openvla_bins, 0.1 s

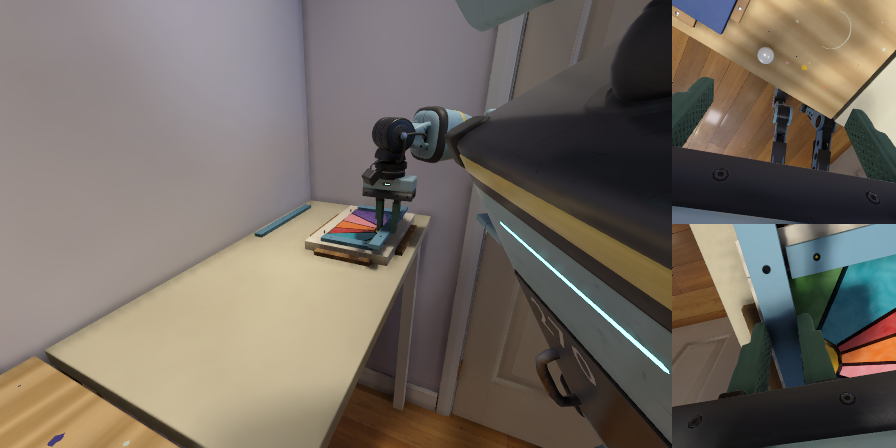R 120 5 705, 0 93 36, -91 -15 40, 23. L -216 60 29, 1 93 38, 9 -38 92, 110. Base. Camera 336, -1 -93 -37

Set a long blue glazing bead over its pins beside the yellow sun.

133 128 131 128 128 128 39 128 128 128 128 128 128 255 128 128 128
